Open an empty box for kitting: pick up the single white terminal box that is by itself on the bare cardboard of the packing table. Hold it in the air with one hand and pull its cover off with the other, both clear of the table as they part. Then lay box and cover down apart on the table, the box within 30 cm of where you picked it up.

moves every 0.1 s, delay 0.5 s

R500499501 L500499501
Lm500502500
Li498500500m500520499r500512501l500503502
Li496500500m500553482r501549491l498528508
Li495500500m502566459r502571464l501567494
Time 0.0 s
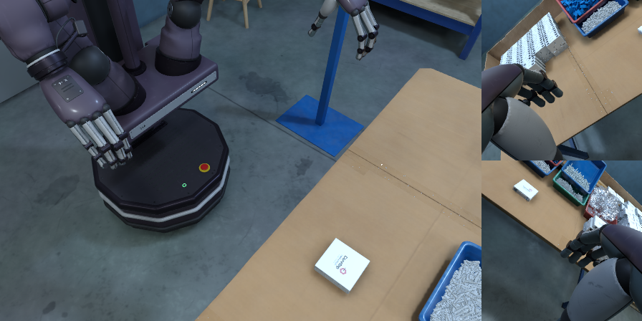C551 R436635372500600500576500435114t515476637i521609641m504609641r487610636l472611618e364587464 L558631445500600500424500565114t515524637i521391641m504391640r487390636l472389618e489590540

Li496500500m503549444r504560438l505576460
R499499501 Lr503529451l507546439
Lm501505481r501506472l504513453
Lm500501494r500500490l502498483
Ll501499495
Rm500498500
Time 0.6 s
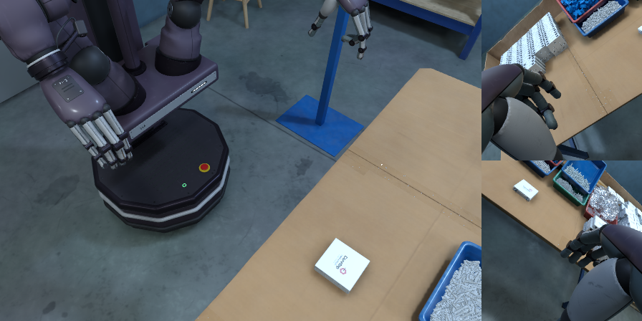C551 R436635372500600500576500435114t515476637i521609641m504609641r487610636l472611618e365587464 L558631445500600500424500565084t515525637i516391641m506460601r490462600l473457611e489590540

Ri498500500m500476498r500488501l500497502 Ll500499497
Ri496500500m501443479r501451491l498472508
Ri495500500m502434452r502429464l501433494
Ri496500500m502455446r504440438l505424460
Rm502482463r503471451l507454439
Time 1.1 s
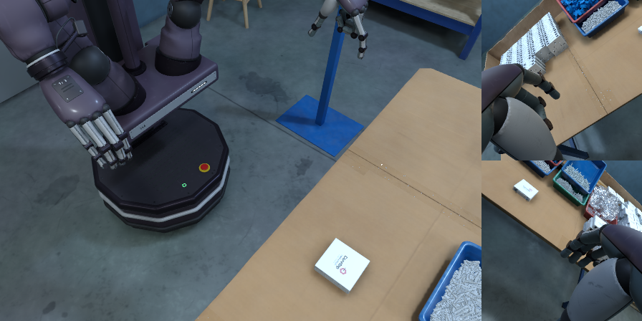C551 R436635372500600500576500435114t515476637i521609641m504609641r487610636l472611618e364587464 L558631445500600500424500565082t515525637i515391641m507465580r491468571l478469565e489590540

Rl504488453
Rm500499495r500499492l502503479
Rt500501500i500499500r500501493
R506502499500502498500t500504502i500495500
R516506496500506496500t500506502i500495500
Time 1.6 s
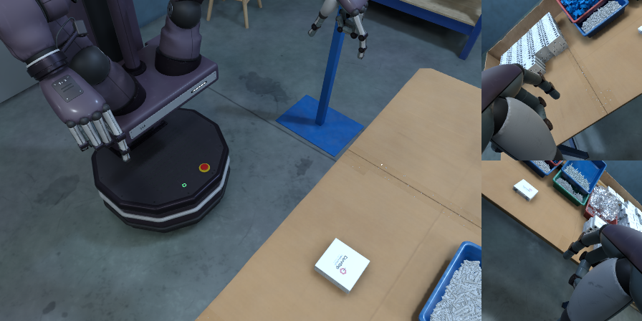C551 R436635372500600500576500435082t515475637i515609641m506536585r491532580l476529584e364587464 L558631445500600500424500565082t515525637i515391641m507465580r491468570l478468563e489590540

R527511493500511493500t500506502i500495500
R535514491500514492500t500505502
R540517489500516490500t500509503i500492501m500500497r500500498l500500498
R543519488500517489500t500503501i500496501m500500499r499500500l500500499
R545520487500518488500t500506502i500492501m500500497r500500498l500501498
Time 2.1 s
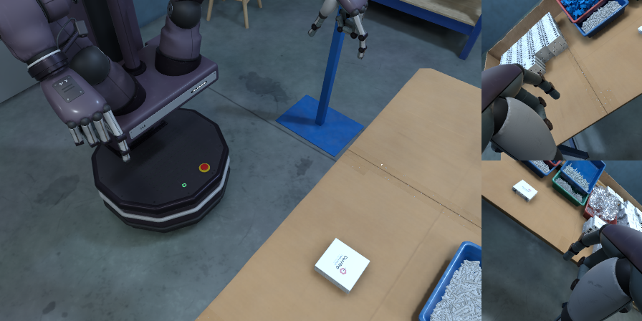C551 R437635372501600500575499434078t515477638i515606641m506535580r492532570l478532563e365587464 L558631445500600500424500565082t515525637i515391641m507465580r491468570l478468563e489590540

R546520487500518488500t500495498i500503499m500500502r500500501l500500501
R547520487500519488500
R547520488500519488500
R548520488500518488500
R548520489500518487500
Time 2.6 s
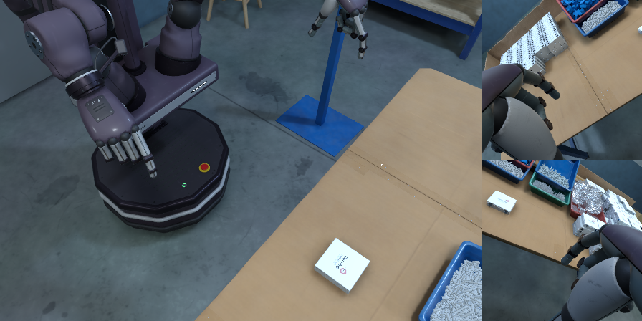C551 R454642367514599499557491419065t515487641i515598641m506535578r491532569l478532562e370587459 L558631445500600500424500565082t515525637i515391641m507465580r491468570l478468563e489590540

R548520488500518487500
R548520488500519487500
R547520488500519488500
R547520488499519488500
R547520488499519488500
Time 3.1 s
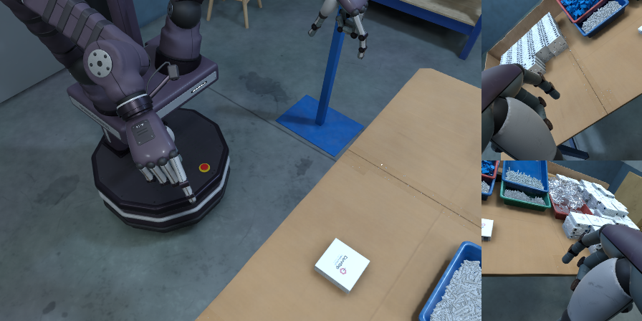C551 R476652361530595494530485406071t515482639i515601640m506535580r491532570l478532563e379588450 L558631445500600500424500565082t515525637i515391641m507465580r491468570l478468563e489590540

R548520488500519487500
R548520488500519487500
R548520488500519488500
R549521488500518488500
R550523487500518488500
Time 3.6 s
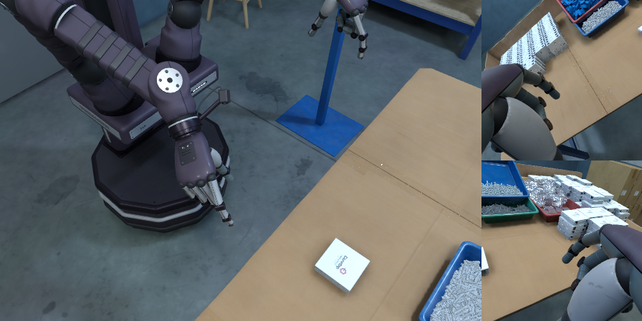C551 R500662354545588483496482402071t515482639i515601640m506535580r491532570l478532563e395595433 L558631445500600500424500565082t515525637i515391641m507465580r491468570l478468563e489590540

R552524487500518488500
R553525487500518489500
R553525487500517489500
R552525487500517489500
R548522488499515490500
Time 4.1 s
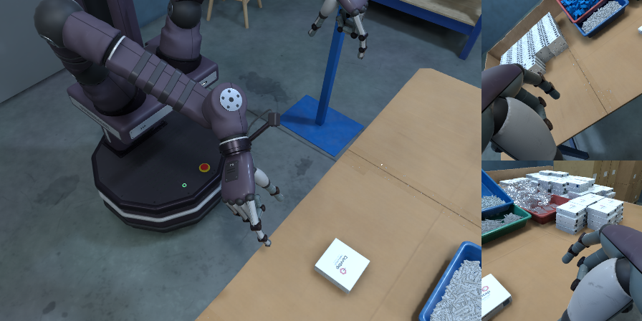C551 R521670348553580471469486406071t515482639i515601640m506535580r491532570l478532563e412604424 L558631445500600500424500565082t515525637i515391641m507465580r491468570l478468563e489590540

R542520490499513492500
R529514493499509494500
R515507497
L498499501
hold
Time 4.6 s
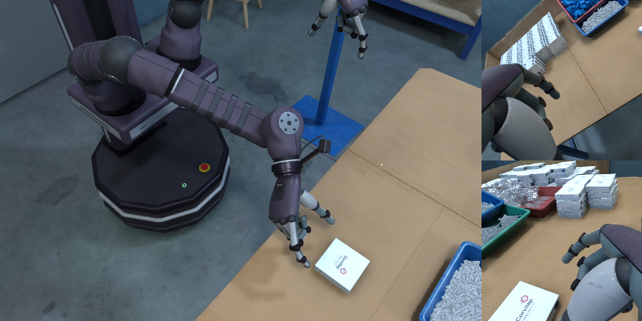C551 R544681341556571457443495418071t515482639i515601640m506535580r491532570l478532563e439624420 L558631445500600500424500565082t515525637i515391641m507465580r491468570l478468563e489590540

R499499500500500500500
hold
hold
R499499501
hold
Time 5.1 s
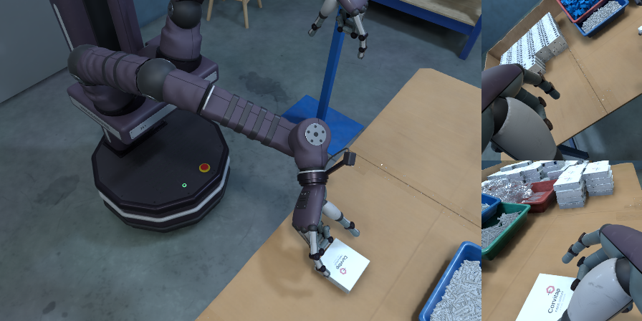C551 R554685338555567451435498424071t515482639i515601640m506535580r491532570l478532563e454641424 L558631445500600500424500565082t515525637i515391641m507465580r491468570l478468563e489590540

hold
R498498501
hold
R498498501
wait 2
R499499501
R498501502
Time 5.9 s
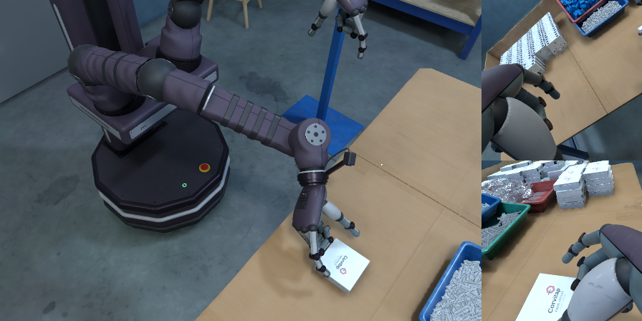C551 R554686338555567451435498424071t515482639i515601640m506535580r491532570l478532563e455641424 L558631445500600500424500565082t515525637i515391641m507465580r491468570l478468563e489590540

R496502503
R495504503
R494504502
R495504502
R496504502
R497505503
R497505502
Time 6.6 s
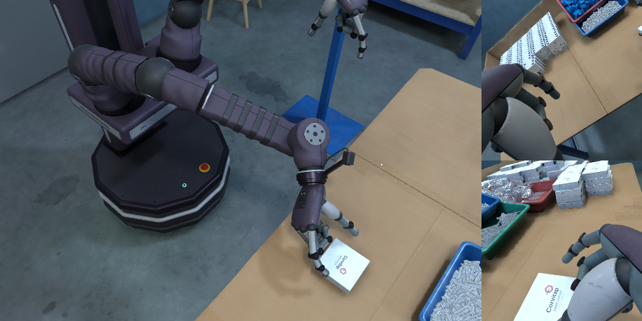C551 R553686339555567451435498424071t515482639i515601640m506535580r491532570l478532563e453639424 L558631445500600500424500565082t515525637i515391641m507465580r491468570l478468563e489590540

R498506501
R498506501
R499506501
R499506501e500507496
R499506500
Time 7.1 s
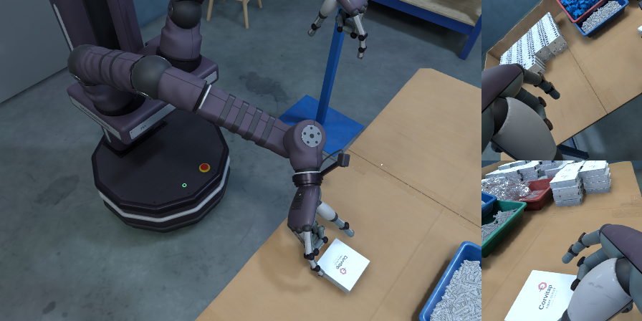C551 R552688339555567451435498424071t515482639i515601640m506535580r491532570l478532563e452638423 L558631445500600500424500565082t515525637i515391641m507465580r491468570l478468563e489590540

R499506500
R499506500
R500506501
R499506501
R499505501
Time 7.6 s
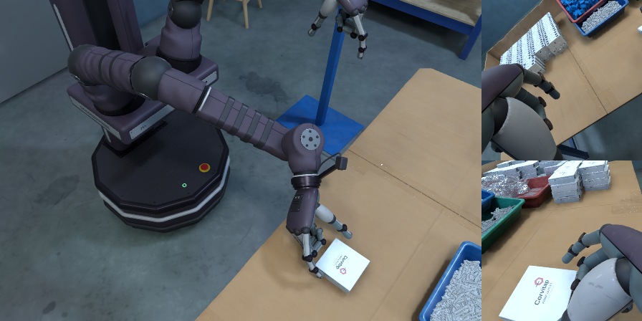C551 R551692340555567451435498424071t515482639i515601640m506535580r491532570l478532563e452640422 L558631445500600500424500565082t515525637i515391641m507465580r491468570l478468563e489590540

R499505501
R499506500
R499506500
R499498501
R500498501t498501500
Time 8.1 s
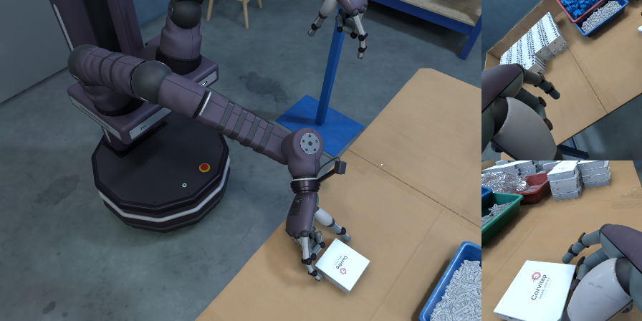C551 R551695340555567451435498424071t515482639i515601640m506535580r491532570l478532563e452641421 L558631445500600500424500565082t515525637i515391641m507465580r491468570l478468563e489590540

Rt497501500i499501500
hold
hold
Rt497500500
R499499500t498506500i500494500
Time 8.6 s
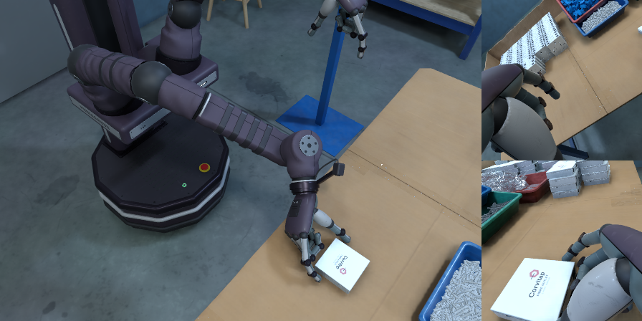C551 R551696340556567451435499424072t517482639i516601640m506535580r491532570l478532563e452641421 L558631445500600500424500565082t515525637i515391641m507465580r491468570l478468563e489590540

Rt499506500
R499498500t499506500i500494500
Rt499507500i500494500
R499498500500500500500t499507500i500494500
Rt499507500i500494500
Rt499506500i500494500
Rt499507501i500493500m500500499
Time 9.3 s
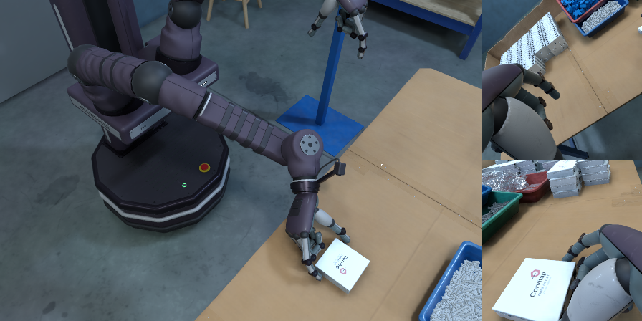C551 R552696340556567451435499424066t516486639i515597640m506535580r491532570l478532563e452641421 L558631445500600500424500565082t515525637i515391641m507465580r491468570l478468563e489590540

Rt500517501i501482499m500500496r500500497l500501497
Rt501527500i502471496r500500496l500500497
Rt501530500i502469496m500500496l500500497
Rt501530499i502469495m500500496r500501496l500500497
Ri501469495l500501497
Rm501500496r500501497l500501497
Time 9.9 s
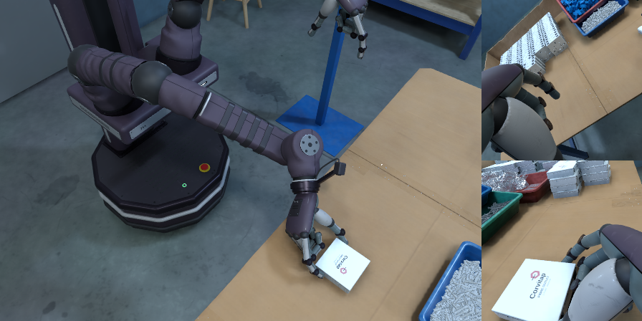C551 R552695340556568451435499424054t516494639i515591640m506535580r491532570l478532563e452641421 L558631445500600500424500565082t515525637i515391641m507465580r491468570l478468563e489590540

Rm501500496r500501497l500501497
hold
R499497501500499500500m500500496r500501497l500501497 L499500499t500494502i500507500
R499486503499496500500 L501502493498501500500t500497501i500504501
R500474505497492501500m500501497r500501497l499501498 L503504485495502501500t500488504i500513502m500500498r500500497l500500498
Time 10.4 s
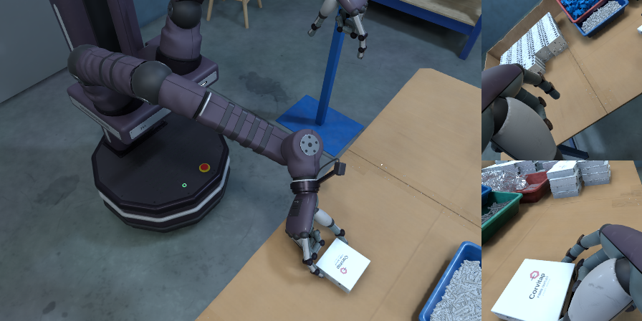C551 R551695340556567451435499424052t516495640i516590640m506536573r491533564l478532558e452641421 L558631445500600500424500565082t515525637i515391641m507465580r491468570l478468563e489590540

R501467507495487501500 L504506479493503501500t500494501i500504500m500500501r501500500l499500500
R501468509494484501500 L505507475492503501500i500502499m500500501r500500501l500500501
R501473510494482501500 L506508471491503501500i500500499l500500501
R501478511494481501500 L506510468490504501500t500492502i500509501m500500498r500500499l500500499
R501482510494480501500 L508511466489504502500t500499500i500501500m500500499r500500499l500500499
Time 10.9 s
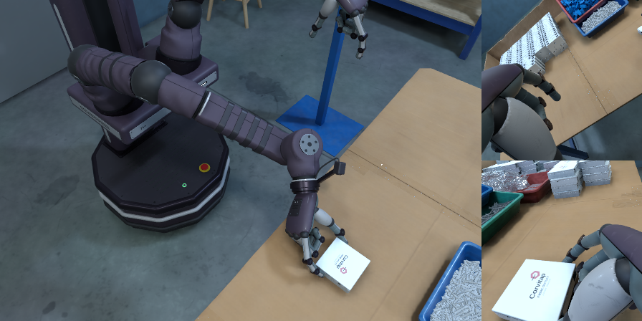C551 R552693340557567452437498422052t516495640i515590640m507536567r491535559l478534553e450637421 L559631443500600499424501566076t515521639i515395641m507465580r491468570l478468563e489590539

R501485510494480501500 L507511465489505502500t500502499m500500501r501500500l500500501
R501486510494480501500 L508511464489504502500m500500501r500500501l500500501
R502488511494480502500 L508511464489504501500
R502489511494480502500e477498487 L508512464488504501500
R502489511494480501500e476504482 L508511464488505501500
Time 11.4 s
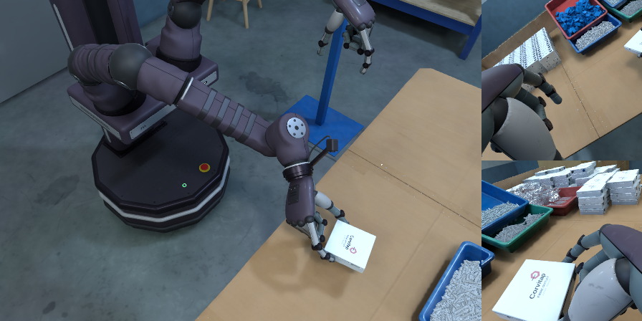C551 R553681345566565462459489410053t516495640i515590640m507537566r491535558l477535552e440626420 L561635430497599486428508569061t515511641i515405642m507465579r491468570l478468562e494594533

R502490510493479501500e475508479 L508512464488505502500
R503489510493479501500e476510480 L508512464489504502500
R503490510494479501500e478514479 L508512465489504502500
R503490510494480501500e480517480 L506512464489504502500
R502489510494480501500e481520480 L505513465488504502500
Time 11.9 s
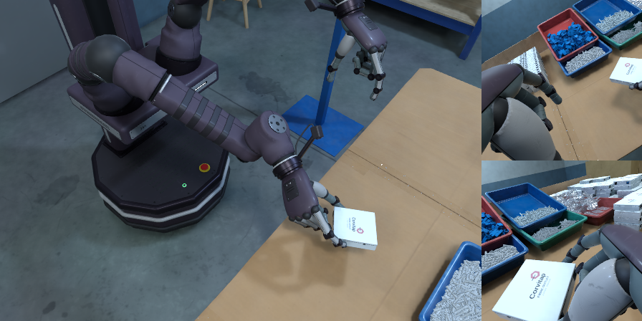C551 R554676349573564476485480403053t516495640i515590640m507537566r491535558l477535552e432621417 L565640415494596472432516571067t515515639i515401641m507465580r491468570l478468563e499599526

R503489510493480500500e484522481 L503514464488504502500
R503489509494480500500e487523482 L500516465488504502500
R503490509494480501500e490522485 L496516466489504501500
R503489509494480501500 L493517470490504501500
R503490510494481501500 L491516473491503501500
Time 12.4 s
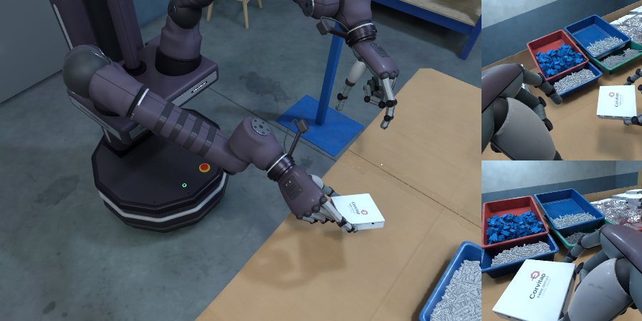C551 R556672355576564493516471406053t516495640i515590640m507537566r491535558l477535552e422625409 L568645397488590458436526573067t515515639i515401641m507465580r491468570l478468563e506608517

R503491509495483500500 L490515477492503501500
R502493507496486500500 L491512481494502501500
R501494505 L494507488496501501500
R501496503499496500500
hold
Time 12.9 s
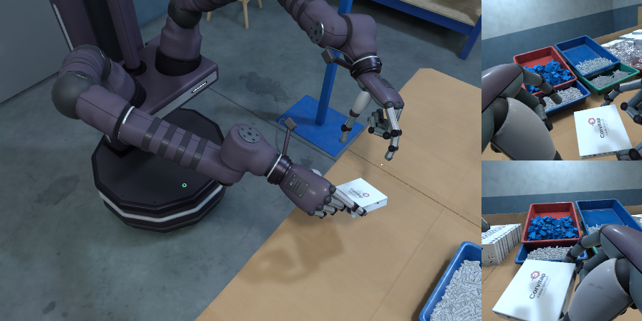C551 R558668360575566510544463418053t516495640i515590640m507537566r491535558l477535552e416633402 L568652381483581445440536572067t515515639i515401641m507465580r491468570l478468563e512619508

hold
hold
hold
R499499501t499530499m500501499r499501500l500501499
R500499501 L499498502
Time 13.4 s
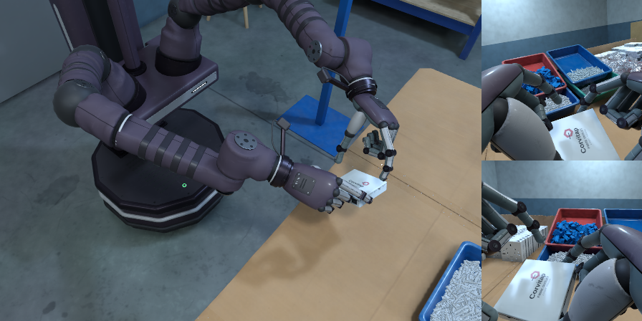C551 R558666363571567519558459430053t516495640i515590640m507537566r491535558l477535552e416637400 L565657372480577439442541570067t515515639i515401641m507465580r491468570l478468563e513625504

L499498503
hold
hold
Rt502530499
hold
hold
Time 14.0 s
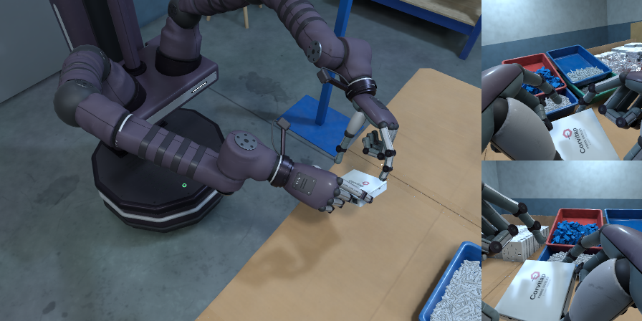C551 R559666362571567519558459430053t514495640i515590640m507538565r490536558l477535551e416637400 L564657372480576439442541570067t515515639i515401641m507465580r491468570l478468563e513625504

L499502499499501500500
L499508495499501501500
L499514492499501502500
R500499501 L498516490499501502500
L498513491
Rt503530499 L498511493499501501500
L499506496
L499503499
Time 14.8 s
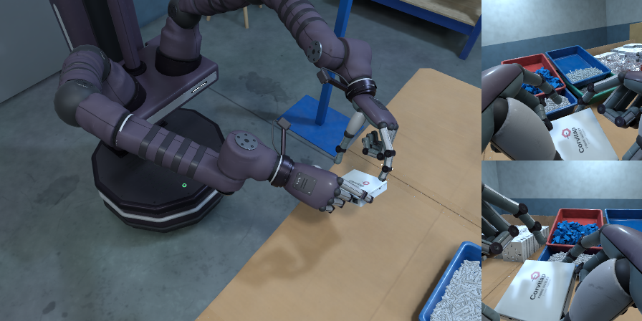C551 R559666363571567519558459430053t514495640i515590640m507538565r490536558l477535551e416637401 L564658372480576438442542570067t515515639i515401641m507465580r491468570l478468563e514626504

hold
hold
hold
L500499501t500491500i500506500
Lt500487500i500511500
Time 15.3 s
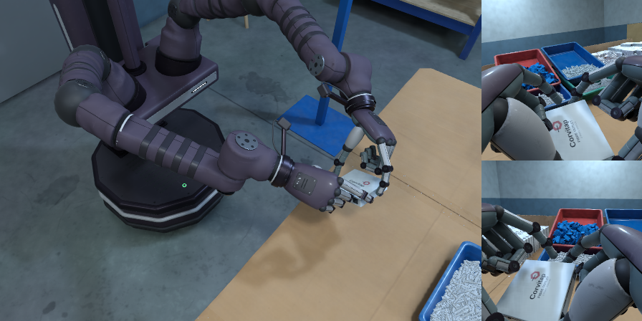C551 R559666363571567519558459430053t515495640i515590640m507538565r490536558l477535551e416637401 L564664368477575438442541571067t515515639i515401641m507465580r491468570l478468563e515632500

L500499501t500487500i500511500
Lt500498500i500504500
L500498502499500500500t500491501i500510500m500500499r500500498l500500499
Lt500480501i501521498m500500496r500500496l500500497
Lt501470500i502529496
L500499501i501528496m500500496r500500496l500499497
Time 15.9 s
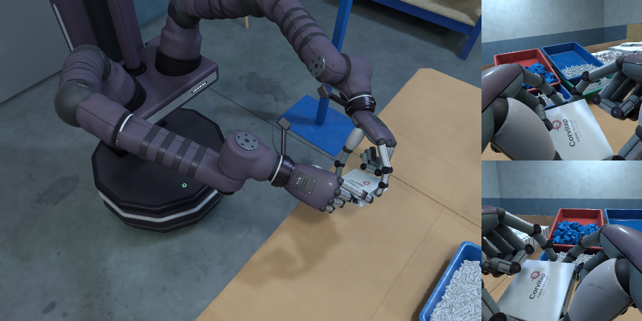C551 R559666362571567519558459430053t516495640i515590640m507538565r490536558l477535551e416637401 L564664368477575438442541571054t515506639i515408641m507465580r491468570l478468563e515632500

Lt501469499i501529496m500500496r500499496l500499497
Lm500500496l500499497
Lm500500496r500499497l500499497
Lm500500496r500499497l500499497
hold
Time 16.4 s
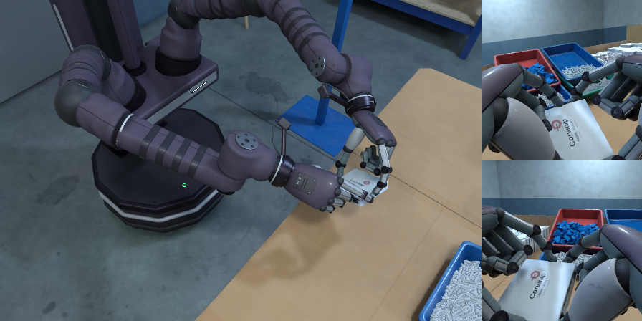C551 R559666363571567519558458430053t516495640i515590640m507538565r490536558l477535551e416637400 L564664368477574437442541571052t515505640i516410641m507465576r491468566l478468560e515632500

Lm500499496r500499497l500499497
hold
Lr500499498l500499498
L500497502m500499499r500498499l500499499
L500495503
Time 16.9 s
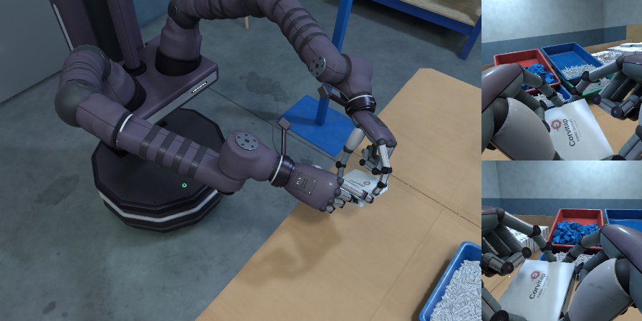C551 R559666362571567519558459430053t516496640i515590640m507538565r490536558l477535551e416637401 L564664368477574437442541571052t515504640i515410641m507465570r491466561l477466555e515632500

L500493505
L501491506
Rt499529499 L502491507
L503490508
L507489511
L508492513
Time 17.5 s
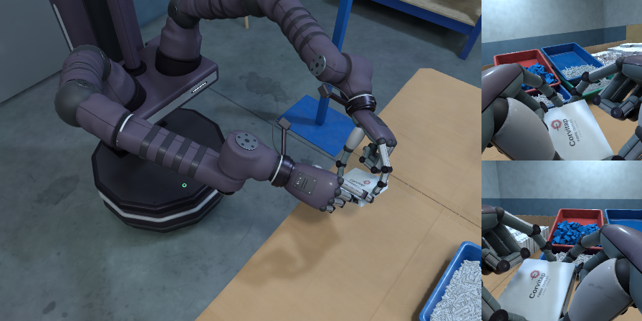C551 R559665363571567520558459430053t517495640i515590640m507538565r490536558l477535551e416637401 L564663368477574438442541571053t515504640i515410641m507463566r491464558l477465552e515632501

L512494515
L514494517
L516495518
L515495516
L510497511
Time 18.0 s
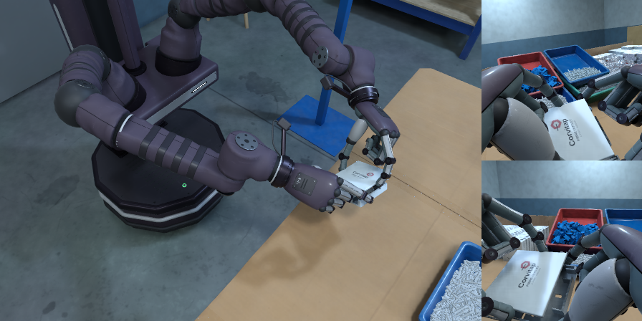C551 R559666362571567519558459430053t515495640i515590640m507538565r490536558l477535551e416637400 L566660372477574437442541570053t515504640i515410641m507463566r491464558l477465552e516630504

hold
hold
hold
R497503496503501501500 L501504502502496502500
R494508491506503502500 L502509504504493505500
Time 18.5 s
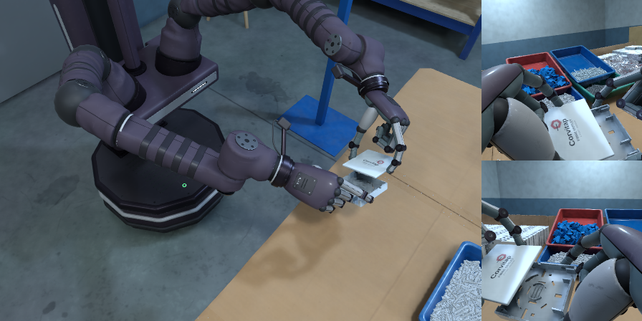C551 R559666363571567519558459430053t515495640i515590640m507538565r490536558l477535551e416637401 L573658378477574437442541570053t515504640i515410641m507463566r491464558l477465552e519630508

R491513485509504504500e507488508 L503514505506489507500
R489515482511505505500e511484511 L505517506507487508500
R488518479512505505500e516483514 L507519507508485509500
R486521476513506505500e520488514 L508521508508483510500
R486526475514506506500e523496512 L507526508509483510500
R486529476514506506500t502529499 L507529508509483510500
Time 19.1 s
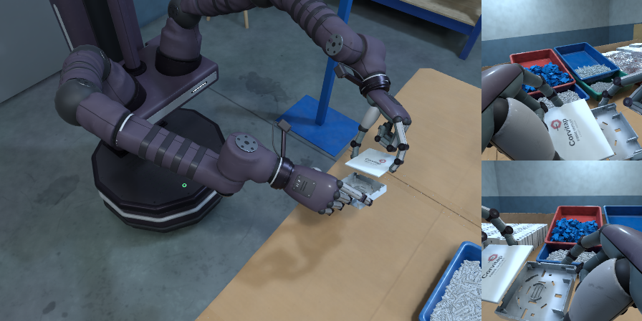C551 R558668361571567521557463427053t515495640i515590640m507538565r490536558l477535551e417635401 L573660379477575438437537568053t515504640i515410641m507463566r491464558l477465552e517628507

R488531479513506506500 L508536508509483510500
R490532483511505505500 L508542507508484510500
R493529489507503504500e517513502 L506543506507486508500
R495525493504502502500 L504539505506489506500
R498519498 L502532504
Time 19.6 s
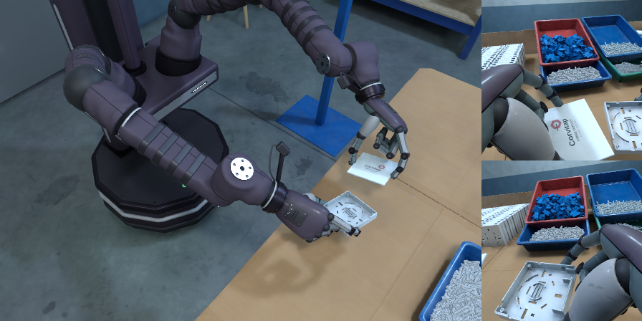C551 R553676352568568529554481418053t515495640i515590640m507538565r490536558l477535551e423631406 L576669382479579442420521556053t515504640i515410641m507463566r491464558l477465552e511624503

R499515499 L501524503502497502500
R499511501 L501517502
R499508501 L500511501
L500505501
hold
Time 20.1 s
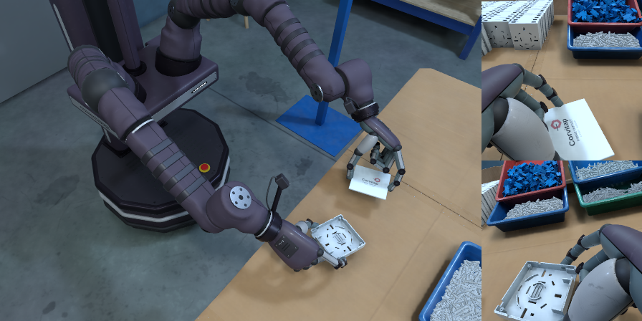C551 R549690345565567535550498413053t516495640i515590640m507538565r490536558l477535551e430635407 L580687384480582447408503538053t515504640i515410641m507463566r491464558l477465552e506628494

hold
hold
L499500501
Rt500515500i501484499 Lt500485500i501515499
Rt499500500i500500501 L499499501t499500500i500500501
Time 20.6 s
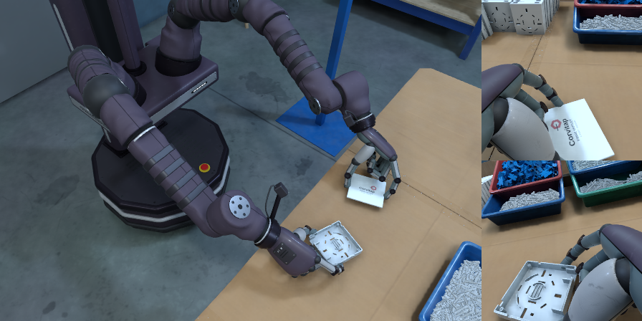C551 R549695344565567535549498413053t516495640i515590640m507538565r490536558l477535551e430637406 L580695385480583448407500535053t515504640i515410641m507463566r491464558l477465552e506631492

R500498501t500498500i500502500 Lt500502500i500498500
R500497501t500495500i500503500 L499498501t500504500i500496500
Rt500489500i500509500m500499504r500499503l500499503 L500497501t501511500i500490499m500501503r500501503l500501502
R499496502t500483498i500516500m500499507r501497507l501497506 Lt500516498i500482499m500501507r500502506l500502505
R499490502t499488498i500512500m500499507r501496508l501497508 L500490501t500512499i500489500m500501507r500502506l501503507
R499478502501500501500t499495499m499500507r501498508l501498507 L499479502i500496500m500500508r500502507l500502507
R495467506i500500499m499499507r500499505l500499505 L495466506499500499500m500501507r500502506l500501505
R488459512i500499500m500499506r500500504e489470511 L490459514
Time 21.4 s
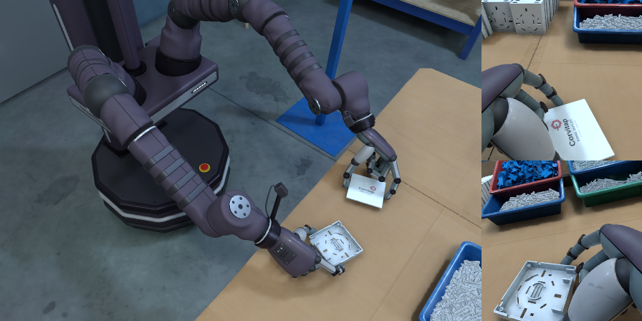C551 R549695344565567535549498413059t516491640i515593641m507538565r490536558l477535551e430637406 L580695385480583448407500536058t515508640i515406641m507463566r491464558l477465552e506631492

R479457519m500499504 L484457522
R473457523 L479457528m500500501r500500501
R473461525 L478461530l500500501
R475465523 L480465528
R481474518 L485475521
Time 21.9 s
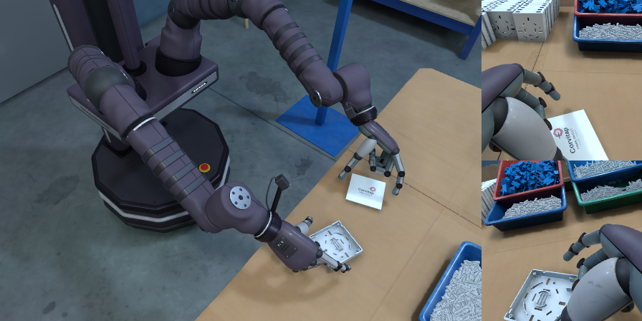C551 R547685346564568536549499413078t515478638i515607640m506535578r491532569l478532562e429630409 L579686386481583447407501535078t515522638i515393641m507465579r491468569l478468562e505625495

L491486512
R495495504
R499499501
hold
hold
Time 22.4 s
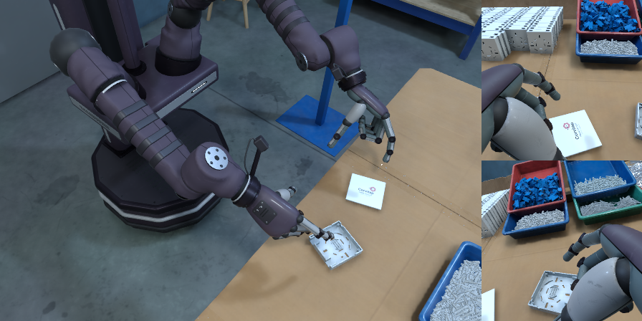C551 R536669355565568535549499413078t515478638i515606641m506535580r491532570l478532562e416613416 L570669398481582447406502535078t515522638i515393641m507465579r491468570l478468563e497608507

Rl500500501
hold
hold
hold
hold
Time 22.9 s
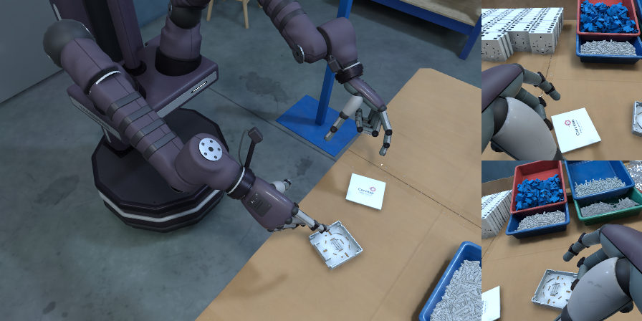C551 R535668356564568536549499413078t515478638i515606641m506535580r491532570l478532562e416612417 L570668399481583447407501535078t515522638i515393641m507465579r491468570l478468563e496607508

hold
hold
hold
hold
hold
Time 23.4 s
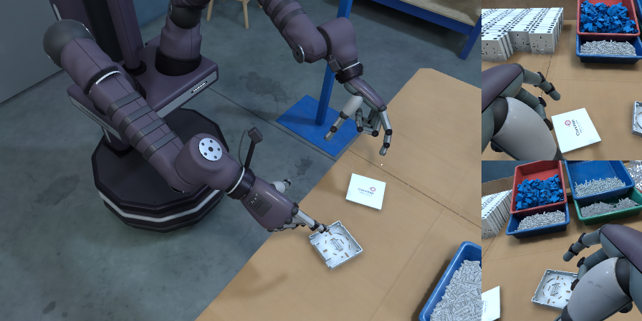C551 R535668356564568536549499413078t515478638i515606641m506535580r491532570l478532563e416612417 L570668399481583447407501535078t515522638i515393641m507465579r491468570l478468563e496607508

done
